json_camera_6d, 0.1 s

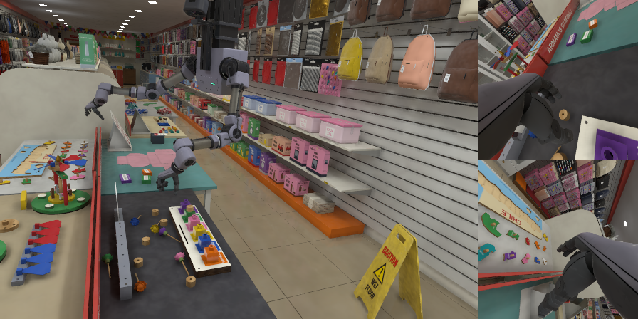R -994 -300 2188, -6 62 79, -94 -29 16, 96, tips 15 -12 123, 26 105 124, 5 106 125, -16 106 122, -40 102 103. L -346 152 1557, -8 96 28, 90 19 -39, 64, tips 15 -7 124, 24 -86 126, 5 -86 125, -11 -40 66, -27 -38 59. Base. Camera 745, 8 -96 -28
{"right": {"position": [-0.994, -0.300, 2.188], "rotation": [-0.326, 0.732, -0.599, -0.943, -0.293, 0.155], "gripper": 0.096, "thumb": [0.015, -0.012, 0.123], "index": [0.026, 0.105, 0.124], "middle": [0.005, 0.106, 0.125], "ring": [-0.016, 0.106, 0.122], "little": [-0.040, 0.102, 0.103]}, "left": {"position": [-0.346, 0.152, 1.557], "rotation": [0.428, -0.222, 0.876, 0.900, 0.192, -0.391], "gripper": 0.064, "thumb": [0.015, -0.007, 0.124], "index": [0.024, -0.086, 0.126], "middle": [0.005, -0.086, 0.125], "ring": [-0.011, -0.040, 0.066], "little": [-0.027, -0.038, 0.059]}, "base": [0.000, 0.000, 0.000]}

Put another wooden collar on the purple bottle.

{"right": {"position": [-0.995, -0.300, 2.188], "rotation": [-0.326, 0.731, -0.600, -0.943, -0.295, 0.153], "gripper": 0.096, "thumb": [0.015, -0.012, 0.123], "index": [0.026, 0.105, 0.124], "middle": [0.005, 0.106, 0.125], "ring": [-0.016, 0.106, 0.122], "little": [-0.040, 0.102, 0.103]}, "left": {"position": [-0.347, 0.152, 1.557], "rotation": [0.429, -0.223, 0.875, 0.900, 0.191, -0.392], "gripper": 0.065, "thumb": [0.015, -0.008, 0.124], "index": [0.024, -0.087, 0.125], "middle": [0.005, -0.086, 0.125], "ring": [-0.012, -0.040, 0.065], "little": [-0.027, -0.038, 0.059]}, "base": [0.030, -0.040, 0.076]}
